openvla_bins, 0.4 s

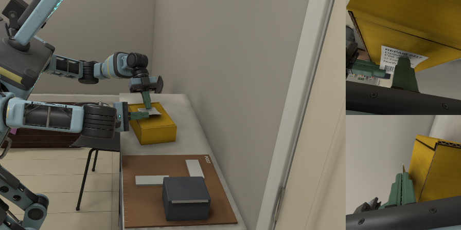R -107 0 1421, 94 -7 35, 4 100 7, 0. L -101 -36 1505, 24 93 -27, 91 -12 41, 0. Base. Camera 717, 8 -90 -43

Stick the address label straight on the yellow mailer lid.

128 125 128 128 128 129 83 128 131 130 128 128 128 1 128 128 128
